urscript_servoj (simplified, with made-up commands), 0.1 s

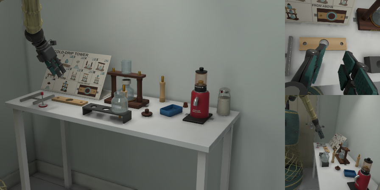R joints 148 8 47 132 86 35 99, 564 83 194, 47 14 -87, 31 -95 1, 37. Torso joints 510. Camera 123 -1739 631, 43 85 -30, 89 -45 0
servoj([2.5871, 0.1381, 0.8195, 2.2958, 1.4993, 0.6171, 1.7340])
rq_move(170)
set_torso([0.510])

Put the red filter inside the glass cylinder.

servoj([2.5915, 0.0982, 0.8735, 2.3632, 1.4326, 0.6233, 1.8618])
